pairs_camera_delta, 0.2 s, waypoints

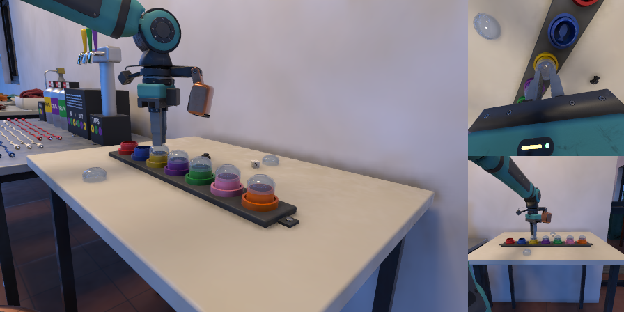R -169 -38 643, -4 97 24, 10 -23 97, 16. Camera 191, 4 -97 -23

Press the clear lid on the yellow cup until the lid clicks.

position x=-1 y=+12 z=+3 grip=-1
